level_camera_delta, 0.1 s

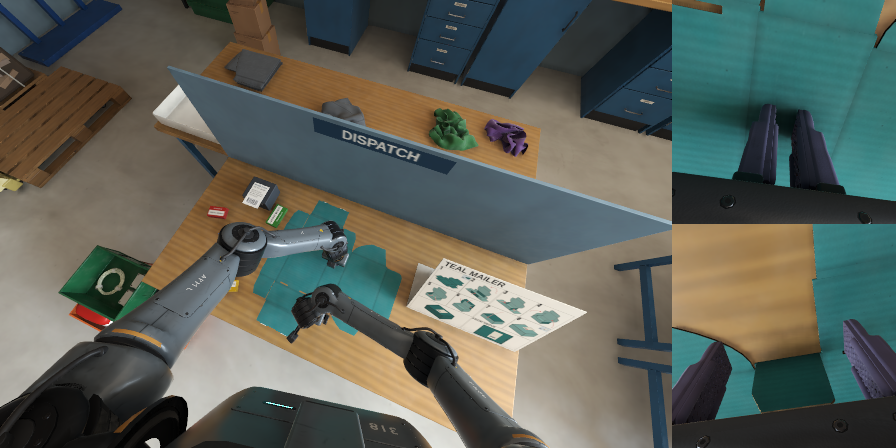R -86 902 -4, 0 100 0, -91 0 41, 94. L -2 949 199, 0 100 0, 91 0 -41, 16. Base. Head 10 69. Camera 1764, 0 93 36, 100 0 0

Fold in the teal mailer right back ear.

R500501498500500500500 L498508496500500500500 B500500500
